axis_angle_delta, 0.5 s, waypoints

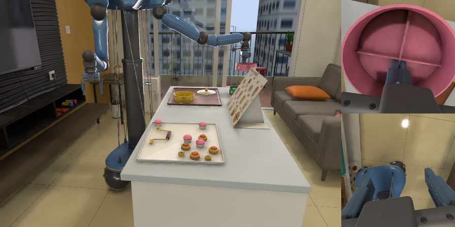R 452 -272 957, 5 0 -100, 0 -100 0, 94. L 224 829 1036, 0 -1 -100, 95 -31 1, 2. Base. Camera 2049 -60 1361, -93 16 -34, 18 98 -1

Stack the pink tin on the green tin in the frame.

right position: -0.1 0.1 0.1
left position: -0.3 0.3 -4.8; gripper: 0.0
